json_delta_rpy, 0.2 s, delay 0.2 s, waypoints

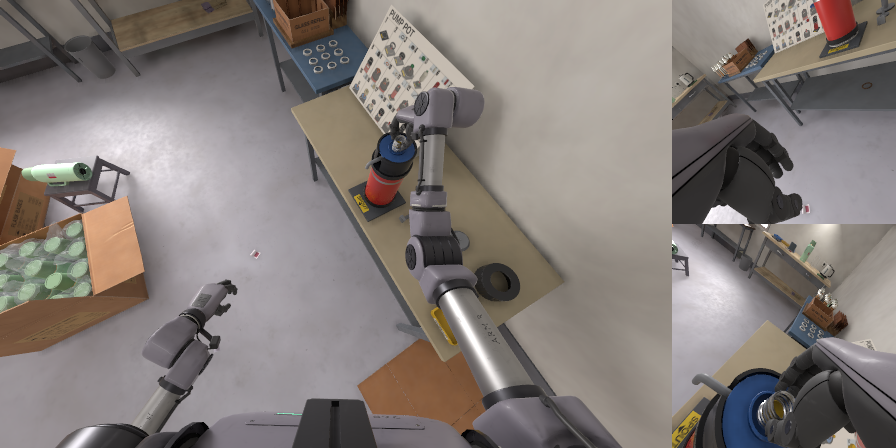R 696 -184 369, -1 1 -100, 87 49 0, 29, tips 15 25 124, 22 68 125, 5 70 125, -12 43 56, -28 40 51. L 230 340 173, 0 0 -100, -99 15 0, 26, tips 15 -26 124, 22 -67 125, 5 -68 125, -11 -40 66, -27 -38 60. Base. Camera 215 1 924, 35 1 -94, 2 -100 0

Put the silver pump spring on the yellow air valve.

{"right": {"position": {"x": -0.1, "y": 0.1, "z": -0.4}, "rotation": {"roll": -0.5, "pitch": 0.1, "yaw": 0.0}, "grip": 0.42, "thumb": {"thumb_x": -0.1, "thumb_y": -6.4, "thumb_z": 0.1}, "index": {"index_x": 0.6, "index_y": 5.9, "index_z": 0.1}, "middle": {"middle_x": 0.0, "middle_y": 6.2, "middle_z": -0.1}, "ring": {"ring_x": 0.1, "ring_y": -1.0, "ring_z": 2.0}, "little": {"little_x": 0.4, "little_y": -0.7, "little_z": 0.5}}, "left": {"position": {"x": 0.3, "y": 0.1, "z": 0.0}, "thumb": {"thumb_x": 0.1, "thumb_y": -0.6, "thumb_z": 0.0}, "index": {"index_x": 0.2, "index_y": 0.0, "index_z": 0.0}, "ring": {"ring_x": -0.1, "ring_y": 0.0, "ring_z": 0.1}, "little": {"little_x": 0.0, "little_y": 0.0, "little_z": 0.1}}, "base": {"forward": 0.1, "left": -0.1, "turn_left": 0.0}}
